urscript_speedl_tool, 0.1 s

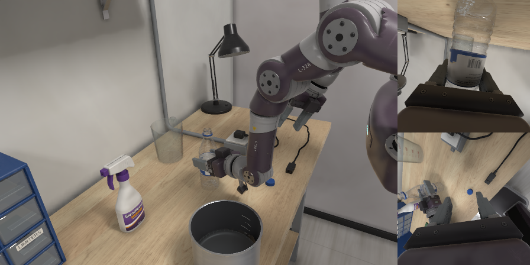R 253 407 800, -40 90 16, 91 37 20, 58. L -10 510 790, -62 25 74, -77 0 -64, 64. Camera 1513, -3 47 88, 100 6 0

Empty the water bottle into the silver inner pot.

speedl(in_tool([0.000, 0.000, 0.000, 0.00, 0.00, 0.00]), a=5) # right
rq_move(99) # right
speedl(in_tool([0.000, 0.000, 0.000, 0.00, 0.00, 0.00]), a=5) # left
rq_move(91) # left
